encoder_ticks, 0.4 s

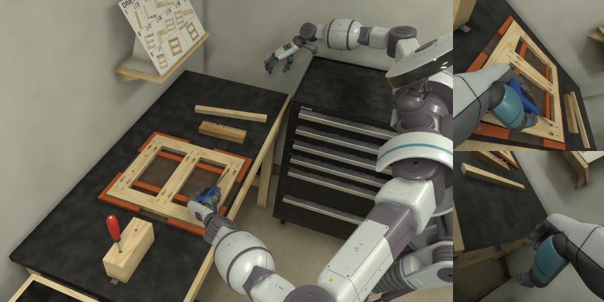R joints 103 82 -88 72 126 -45 -72, 709 -733 84, 22 -13 -97, 76 64 9, 65, tips 21 15 153, 30 100 155, 6 100 155. L joints 93 71 -93 111 123 -7 48, 685 199 73, 5 -97 -24, -91 -14 40, 35, tips 21 -30 153, 29 -86 155, 7 -85 153. Torso joints 442. Base. Camera 286 1098 1154, 26 -70 -66, -93 -38 3
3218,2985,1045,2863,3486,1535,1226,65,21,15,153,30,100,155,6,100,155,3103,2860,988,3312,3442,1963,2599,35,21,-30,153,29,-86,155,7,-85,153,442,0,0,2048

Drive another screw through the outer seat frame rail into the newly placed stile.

3216,2982,1046,2855,3494,1533,1218,65,21,15,153,30,100,155,6,101,155,3152,2844,925,3319,3385,1990,2666,20,23,-68,140,29,-63,148,7,-69,147,442,0,0,2047
